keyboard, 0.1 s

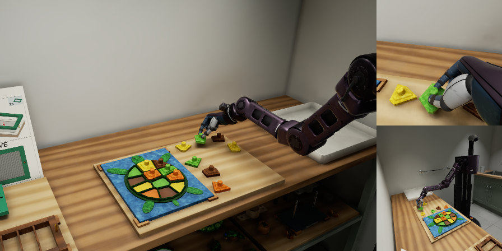R 78 614 1166, -57 79 -22, -36 0 93, 5, tips 13 25 104, 13 49 105, 6 37 58, -8 34 52, -18 33 47. Base. Camera 679, 2 45 89, 100 -4 0

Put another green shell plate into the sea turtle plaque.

> a8 r9 s15 e3 x5
